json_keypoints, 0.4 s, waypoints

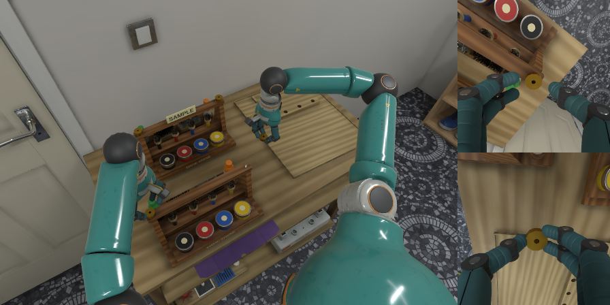R 422 -388 171, 3 -2 -100, 92 -39 4, 17, tips 0 -16 145, 12 18 146, -12 19 146. L 565 13 220, -1 0 -100, -3 100 0, 36, tips 0 27 145, 12 -26 147, -12 -26 147. Base. Camera 198 233 924, 31 -53 -79, -87 -49 -1
{"right": {"points": [418.6, -385.6, 291.4, 405.2, -381.1, 170.8, 439.1, -395.6, 172.2], "thumb": [0.0, -15.8, 144.9], "index": [11.5, 17.8, 146.1], "middle": [-11.5, 18.5, 146.1]}, "left": {"points": [566.4, 13.8, 340.1, 564.3, 41.2, 220.0, 566.1, -14.7, 220.2], "thumb": [0.0, 27.2, 145.3], "index": [11.5, -25.8, 146.5], "middle": [-11.5, -25.8, 146.5]}, "base": [0.0, 0.0, 0.000]}

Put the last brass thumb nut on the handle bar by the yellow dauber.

{"right": {"points": [421.1, -291.1, 320.8, 414.2, -293.1, 200.5, 436.1, -289.3, 201.2], "thumb": [0.0, -1.1, 138.5], "index": [11.5, 6.3, 142.5], "middle": [-11.5, 7.1, 142.5]}, "left": {"points": [566.6, 14.0, 340.0, 564.5, 41.7, 219.9, 566.3, -14.9, 220.2], "thumb": [0.0, 27.6, 146.0], "index": [11.5, -26.5, 146.8], "middle": [-11.5, -26.5, 146.8]}, "base": [0.0, -0.1, 0.000]}
